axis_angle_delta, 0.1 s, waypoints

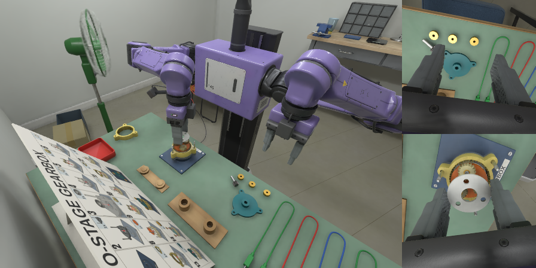R 450 73 103, 0 0 -100, -87 -49 0, 53. L 361 355 151, 0 0 -100, 0 100 0, 60. Camera 770 424 501, -59 -49 -64, -66 75 3

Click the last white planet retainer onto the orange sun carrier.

right position: 0.0 0.0 -1.4; rotation: 0.11 0.46 0.88 0.4; gripper: 4.3
left position: 0.0 -0.1 0.1; rotation: 0.00 -0.16 -0.99 0.2
